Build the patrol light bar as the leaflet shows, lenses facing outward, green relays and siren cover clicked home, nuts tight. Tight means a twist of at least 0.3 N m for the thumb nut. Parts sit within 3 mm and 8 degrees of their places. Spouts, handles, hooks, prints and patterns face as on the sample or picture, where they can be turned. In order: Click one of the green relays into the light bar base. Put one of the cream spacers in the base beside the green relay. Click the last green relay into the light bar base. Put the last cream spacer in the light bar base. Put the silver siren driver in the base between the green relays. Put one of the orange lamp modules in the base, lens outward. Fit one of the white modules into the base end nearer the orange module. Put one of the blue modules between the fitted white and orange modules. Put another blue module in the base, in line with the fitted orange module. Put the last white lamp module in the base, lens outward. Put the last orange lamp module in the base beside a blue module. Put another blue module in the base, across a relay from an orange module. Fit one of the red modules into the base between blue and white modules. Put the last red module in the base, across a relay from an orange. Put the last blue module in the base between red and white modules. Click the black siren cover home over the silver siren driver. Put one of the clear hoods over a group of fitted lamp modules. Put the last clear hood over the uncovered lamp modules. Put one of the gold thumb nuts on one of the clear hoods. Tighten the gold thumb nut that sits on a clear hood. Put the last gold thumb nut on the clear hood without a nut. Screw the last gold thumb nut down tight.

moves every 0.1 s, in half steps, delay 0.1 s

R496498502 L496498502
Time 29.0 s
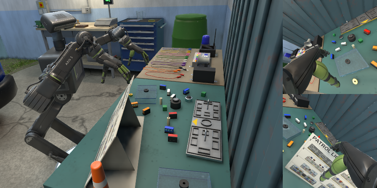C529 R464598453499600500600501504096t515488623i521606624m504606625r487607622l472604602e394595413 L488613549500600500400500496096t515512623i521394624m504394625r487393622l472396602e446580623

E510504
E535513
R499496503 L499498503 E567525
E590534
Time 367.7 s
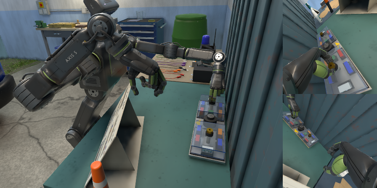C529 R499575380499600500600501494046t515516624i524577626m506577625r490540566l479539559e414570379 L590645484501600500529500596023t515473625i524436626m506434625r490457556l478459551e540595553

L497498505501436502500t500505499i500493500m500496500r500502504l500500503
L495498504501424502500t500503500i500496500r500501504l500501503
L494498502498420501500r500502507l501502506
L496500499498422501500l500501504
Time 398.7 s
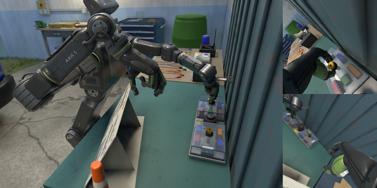C529 R499575380499600500600501494046t515516624i524577626m506577625r490540566l479539559e414570379 L591646484500600500444500417031t515476625i524430626m506430625r490460566l479461560e535590528

L497500505500502500500t500494500i500506500m500505500
L497498505500506500500t500497499i500502499m500501499
L499498504500524500500t501491498i499504499m500503499r500500499l500500499
L499498503500546500500t501484495i499507497m500506497r500500497l501500497e520490553
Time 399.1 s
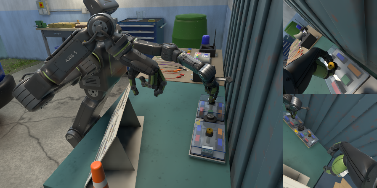C529 R499575380499600500600501494046t515516624i524577626m506577625r490540566l479539559e414570379 L590647484500600500437500422022t515472624i524435625m506434625r490460566l478461559e536590532

L499496504500572500500t501481494i498509497m500509497
L499496504500592500500r500500497
L500496506498600501500t500482494i499508498m500509497r500500497l501500498e519488601
L499496504498604501500l500500498
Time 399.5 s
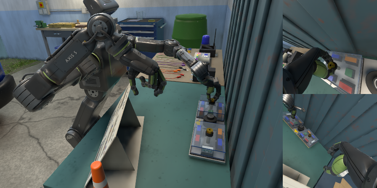C529 R499575380500600500600500494046t515516624i524577626m506577625r490540566l479539559e415570379 L590647484500600501403500475019t517470624i523437625m506436624r490460562l479461556e541587552

L499496504499604498500r500500497l500500498
L499494504499602498500m499508497r500500497l500500498e499494578
L499494504498594501500t498484495m499507497l500499498
L499496504498584501500t498485495i499507498r500499498l500499498e497492537
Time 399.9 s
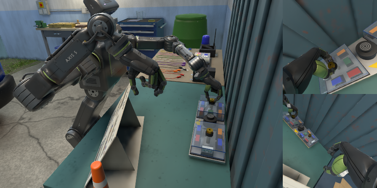C529 R499575380499600500600501494046t515516624i524577626m506577625r490540566l479539559e415571379 L590647485500600501412499548018t517469624i524436625m506435625r491460559l479460553e541586568

L499494504497578499500t498486496l500499498
L499494504497574499500t498487496r499499498
L501494504498570501500r499499499l500499499
L501494504498570501500
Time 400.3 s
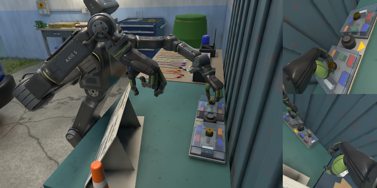C529 R499575380499600500600501494046t515516624i524577626m506577625r490540566l479539559e414570379 L590647485500600501452499588019t516469624i524436625m506435625r490459557l478459552e541588571

L501494502497572499500r500498499
L501494502499572498500t498488496
L501494504500570500500i499506498
L501494502498566501500
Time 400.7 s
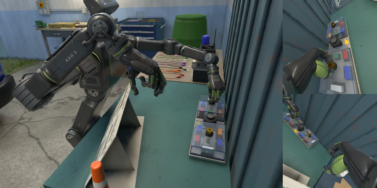C529 R499575380499600500600501494046t515516624i524577626m506577625r490540566l479539559e414570379 L590647485500600501504499600019t516470624i524436625m506435625r490457556l478459551e541593561

L501494502498560501500
L499494503498538501500t498486496i499507498
L497494503500514500500t498485495
L497494503m500508497
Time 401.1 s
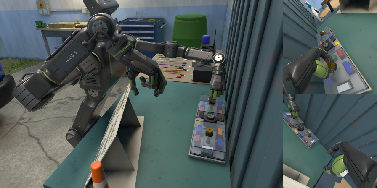C529 R499575380499600500600501494046t515516624i524577626m506577625r490540566l479539559e414570379 L590647485500600500532500595019t515470624i524437625m506435625r490457556l478459551e540593549

hold
hold
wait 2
L497492503
hold
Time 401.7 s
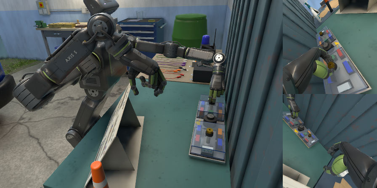C529 R499575380499600500600501494046t515516624i524577626m506577625r490540566l479539559e414570379 L590647485500600501532499595019t515470624i524437625m506435625r490457556l478459551e540592549

hold
hold
L497490503497500499500t499492498i499504499m500505498
L499490503497496499500t500499500i500501500m500501500
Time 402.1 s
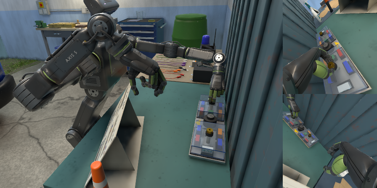C529 R499575380499600500600501494046t515516624i524577626m506577625r490540566l479539559e414570379 L590647485500600500532500595019t515470624i524436625m506435625r490457556l478459551e540593549

L499490503498478501500t500502500i500498500m500498500
L497492503500456500500t500503500i500496500m500496500
L497496505502438499500t500503500i500496500m500495500e503498579
L497498505500428500500m500498500
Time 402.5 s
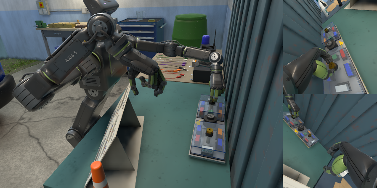C529 R499575380499600500600501494046t515516624i524577626m506577625r490540566l479539559e414571379 L591646485501600501503499600026t515473624i524433625m506431625r490457556l478459551e541593562

L497500503498424501500t500502500i500498500r500501501l500501501
L496500499498426501500t500502500m501500500r500502504l500501504
L496498499499430503500t500502500i499498500m500499500l500501503
L496498501499430503500m500499500r500501507l501501506
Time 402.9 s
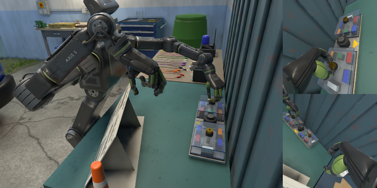C529 R499575380499600500600501494046t515516624i524577626m506577625r490540566l479539559e415571379 L590646485501600500450500587030t515476624i524431625m506430625r490459559l478460554e541588572

L499498503498428501500
L501498502498428501500r500500504l501501504
L501500502501420502500r500500502
L501498502501406502500r500500502
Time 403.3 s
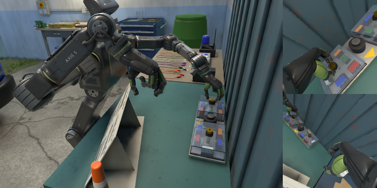C529 R499575380499600500600501494046t515516624i524577626m506577625r490540566l479539559e415571379 L590646485500600500411500546031t515476624i524430625m506430625r490459565l479461559e541586569

L500498500500398500500
L498498501500396500500e499504410
L499498503501396502500
L499498503501396502500
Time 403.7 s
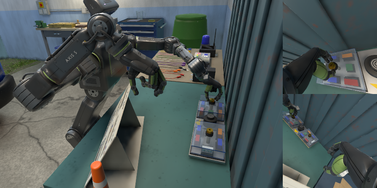C529 R499575380499600500600501494046t515516624i524577626m506577625r490540566l479539559e415570379 L591646484501600499404500471032t515476624i524430625m506430625r490459566l479461559e541587551

L497502503501402502500
L497502503501412502500
L497500503501432502500
L495500504501466502500
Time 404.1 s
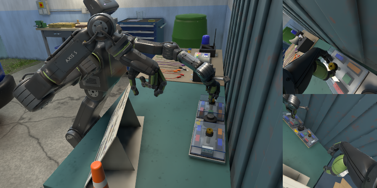C529 R499575380499600500600501494046t515516624i524577626m506577625r490540566l479539559e415570379 L591646484500600499441500419032t515476624i524430625m506430625r490459566l479461559e536590530

hold
hold
hold
hold
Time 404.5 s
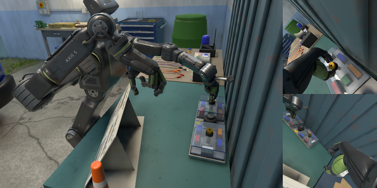C529 R499575381499600500600501494046t515516624i524577626m506577625r490540566l479539559e415570379 L591646485500600500445500417032t515476624i524430625m506430625r490459566l479461559e535590529

hold
L498500501
hold
hold
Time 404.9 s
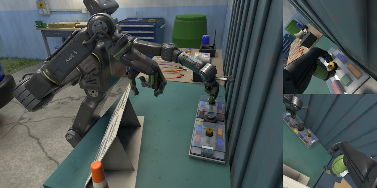C529 R499575380499600500600501494046t515516624i524577626m506577625r490540566l479539559e415570379 L591647484500600500444500417032t515476624i524430625m506430625r490459566l479461559e535590529

hold
Lt500495500i500505500m500505500
L497500503
L497500503500502500500
L499498503500508500500t500501500i500505500m500505500
L499498504499524498500t500497500i500501500m500501500e513492527
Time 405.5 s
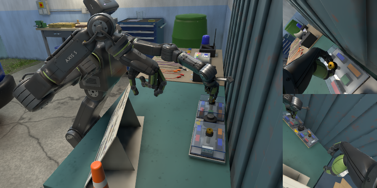C529 R499575380499600500600501494046t515516624i524577626m506577625r490540566l479539559e415570379 L591647484500600500443500418023t515473624i524434625m506434625r490459566l479461559e535590529

L497498505499546498500t501488497i499505499m500504498r500500498l500500499
L497498503500572500500t502478493i499509497m500508496r500500497l500500497
L499496504500592500500t502476491i498511496m500510495l501500497
L499496504499600498500t501476492i498513496m500511496r500500497e518488599
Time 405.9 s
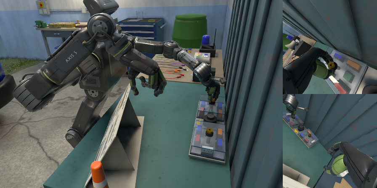C529 R499575380499600500600501494046t515516624i524577626m506577625r490540566l479539559e415571379 L590647484500600500414500449019t516470624i524435625m506436624r490460564l479461557e540588546

L499494503497602499500r500500497l501499498
L499494503498604501500i499514496l500500498e505490585
L499496503499602498500r500500497l500500498
L498494501499592498500l500500498
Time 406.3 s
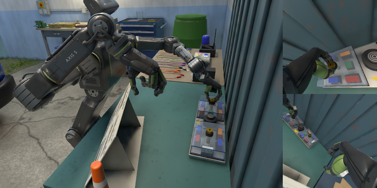C529 R499575380499600500600501494046t515516624i524577626m506577625r490540566l479539559e414570379 L590647485500600500403500524018t516469624i524435625m506437625r490460561l479461555e542586566

L498494501497582499500t500478492r500500497l500499498e497492537
L498494501497576499500t500480493i497513496l500499498
L498494501498572501500m499510496r500499498
L498494501498568501500t501481494i498512496l500499499
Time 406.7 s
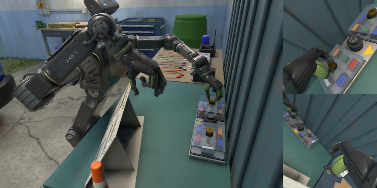C529 R499575380499600500600501494046t515516624i524577626m506577625r490540566l479539559e415571379 L590647485501600501435500576018t515469624i524435626m506436625r491460558l479460552e541586572

L499494503497568499500l500499499
L499494503499570498500r499499499
L498492501499572498500
L499494503499572498500e499530433
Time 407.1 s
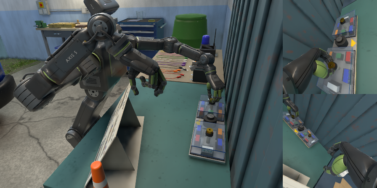C529 R499575380499600500600501494046t515516624i524577626m506577625r490540566l479539559e414571379 L590647485500600500481500598018t515470624i524436625m505437625r490458557l478459551e541592566

L497494503499568498500i498511496m500508496r500499499l500499500
L497494503500562500500
L497494503500544500500
hold
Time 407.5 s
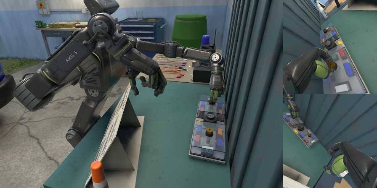C529 R499575380499600500600501494046t515516624i524577626m506577625r490540566l479539559e414571379 L591647485500600500528500596018t516470624i523436625m505438624r490458556l478458551e540594550

L495494504499504498500t499478492i499513496m500508497r500499500
hold
hold
hold
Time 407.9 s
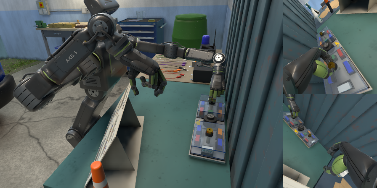C529 R499575381499600500600501494046t515516624i524577626m506577625r490540566l479539559e414571379 L590647485500600499532501595018t516470624i524436625m505437625r490457556l478458551e540594549

hold
L497492503t499487496i499508498m500505498
L497492503502498499500t500498500i500501500m500501500
L499492503502480499500t500502500i500498500m500498500
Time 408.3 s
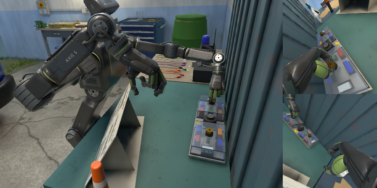C529 R499575380499600500600501494046t515516624i524577626m506577625r490540566l479539559e414571379 L590647485500600500532500595019t516470624i525435626m505437625r490457556l478458551e540594550

L499492503500456500500t500503500i500496500m500496500
L497496505500438500500t499505500i500494500m500494500r500501501l500501501
L496500506500426500500t499505500i499496500m501494500r500500503l500500503e500496576
L495500504498422501500t499503500r500501504l500501504
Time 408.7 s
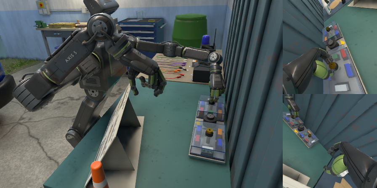C529 R499575380499600500600501494046t515516624i524577626m506577625r490540566l479539559e414570379 L590646485501600501496499600029t516475625i525430626m505432625r490457557l478458552e541594566

L496498501498426501500r500501503l501502506
L497498499498428501500r500503504
L498498501498426501500r500502504l500501502
L499498503500424500500l500500502
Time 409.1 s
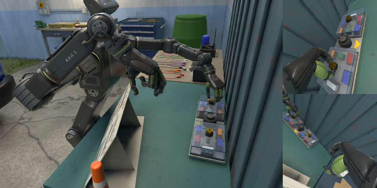C529 R499575380499600500600501494046t515516624i524577626m506577625r490540566l479539559e414570379 L590647485501600500443500582032t515477625i524429626m506430625r490459562l478460558e541590572

L499498503500422500500r500500502
L500498500500414500500r500500502
L501498502498404501500r500500502l501501501
L501500502498398501500
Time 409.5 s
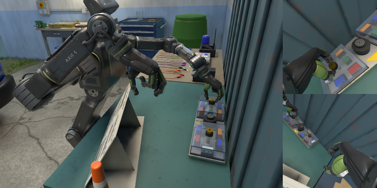C529 R499575380499600500600501494046t515516624i524577626m506577625r490540566l479539559e414570379 L590646484500600500406500534032t515477625i524429626m506430625r490460565l478460559e541590565

L501500502501394502500
L498500501501394502500e490504394
L496500501501396502500
L497498503503404501500
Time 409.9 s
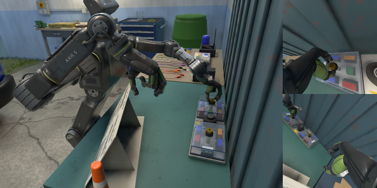C529 R499575380499600500600501494046t515516624i524577626m506577625r490540566l479539559e414570379 L591646484501600499410500457032t515477625i524429626m506430625r490460566l479461560e539592544

L497500503503416501500
L495500504500444500500
L495500504500478500500
hold
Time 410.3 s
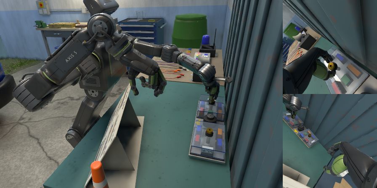C529 R499575380499600500600501494046t515516624i524577626m506577625r490540566l479539559e415570379 L591646484501600500444501417032t515477625i524429626m506430625r490460566l479461560e535592529

L497498505500500500500
hold
Lt500497500i500503500m500502500
Lt500494500i500506500m500504500
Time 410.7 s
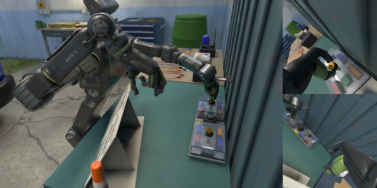C529 R499575381499600500600501494046t515516624i524577626m506577625r490540566l479539559e415570379 L591647485501600500444501417032t515477625i524430626m506430625r490460566l479461560e534592529

L496500501m500504500
L496500501500502500500t500495500i500506500m500504500
L497498503500504500500t499500500m500504500
L499498504500518500500i500501500m500505500
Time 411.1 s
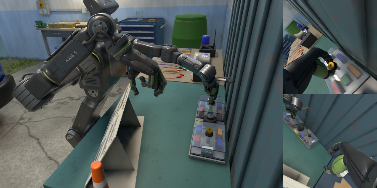C529 R499575380499600500600501494046t515516624i524577626m506577625r490540566l479539559e414570379 L590647484501600501443501418022t516472625i524435626m506434625r490460566l479461560e535592529

L499498503500538500500t500492498i499504499m500502499l500500499e517494545
L497498503498564501500t501481494i499508497m500505497r500500497l500500498
L497496503498588501500t501480494i499509497m500505497l501500497
L499496504500600500500t499480493i499511496m500507497r500500497
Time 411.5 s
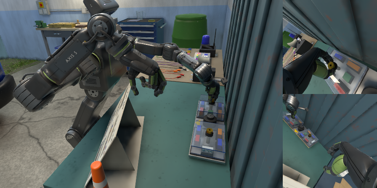C529 R499575380499600500600501494046t515516624i524577626m506577625r490540566l479539559e415571379 L590647484500600500417500444019t518470624i524436626m506436624r490460564l479461558e540592545

L499496504500602500500t498479493i498512496m500508497r500500497l501499497e513494595
L499494503500604500500t496476491i498514495m500508497r500500497
L498494501497602499500t494476491i498515495r500500497l500500498e501492580
L497494499497580499500t492477491m500505498r500500497l500500498
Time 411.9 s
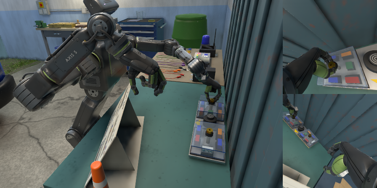C529 R499575381499600500600501494046t515516624i524577626m506577625r490540566l479539559e415571379 L590647485500600501402500518017t523469624i523434626m506439624r490460561l479460555e541590565

L497494499497552499500t489478492i498517495l500500498
L497494499498534501500t488479492r500499498l500499498
L497492497498528501500t486480492m501503498l500499498
L497494499500528500500t485482493i498516495r499499498e500492506
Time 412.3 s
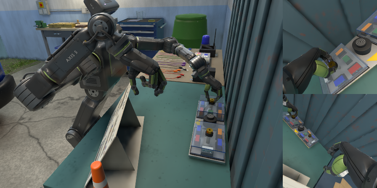C529 R499575380499600500600501494046t515516624i524577626m506577625r490540566l479539559e415571379 L590647485500600501415500552015t525467623i524434626m505440624r491460558l479460553e541590570

L497494499499530498500t484484494m501502499r499499499l500499499
L498494501499530498500t484485494i499515495m502501499l500499499e500492506
L497498503500498500500r500498499
Lt485485494m502500499
